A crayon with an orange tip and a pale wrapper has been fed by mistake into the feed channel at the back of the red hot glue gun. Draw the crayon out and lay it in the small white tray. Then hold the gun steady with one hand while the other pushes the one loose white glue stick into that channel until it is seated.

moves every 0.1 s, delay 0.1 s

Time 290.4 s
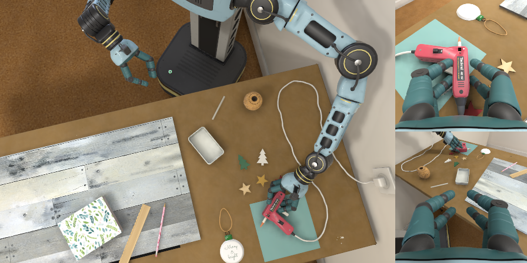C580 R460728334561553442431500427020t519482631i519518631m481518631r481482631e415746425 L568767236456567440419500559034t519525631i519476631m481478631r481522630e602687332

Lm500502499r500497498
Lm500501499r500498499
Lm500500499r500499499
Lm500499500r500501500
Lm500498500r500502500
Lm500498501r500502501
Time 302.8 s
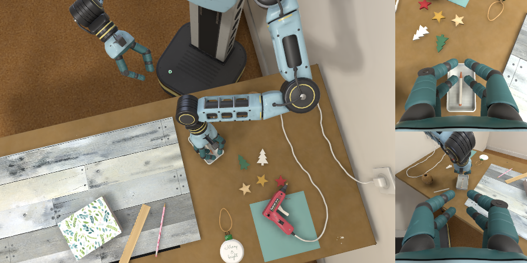C580 R460715334562553442431500427020t519482631i519518631m481518631r481482631e415733425 L513755279536582456422501437010t519513631i519487631m481486631r481513632e568696311

Lt500519504i500481504m500481504r500519504
Lt500537503i500462503m500463503r500537503
Lt500542499i500458500m500458500r500543499
Lt500535496i500463496m500463496r500537496
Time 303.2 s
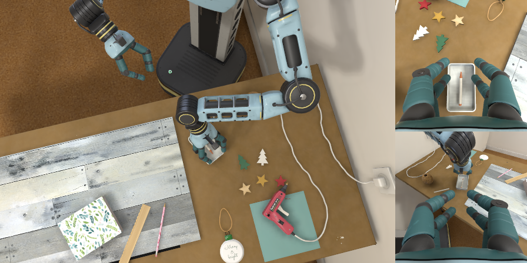C580 R460715334562553442431500427020t519482631i519518631m481518631r481482631e415733425 L513755279536582456422500437060t519539636i519464635m481463636r481536636e568696311

hold
hold
Lt500502499
Lt500498499i500501499m500501499r500499499
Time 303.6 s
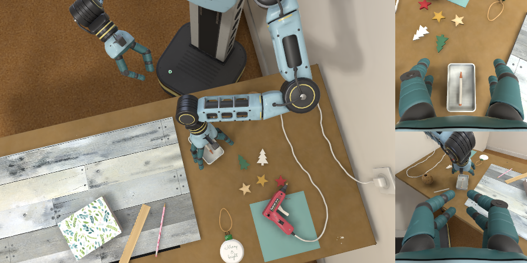C580 R460715334562553442431500427020t519482631i519518631m481518631r481482631e415733425 L513755279536582456422500437112t519566632i519435631m481435632r481565632e568696311

L501499503500501500500t500488500i500512500m500511500r500489500
L501500506502503500500m500512500
L503501513504508501500t500489500i500512500m500511500r500489500
L504501519507512501500t500490499i500511499m500511499r500490499
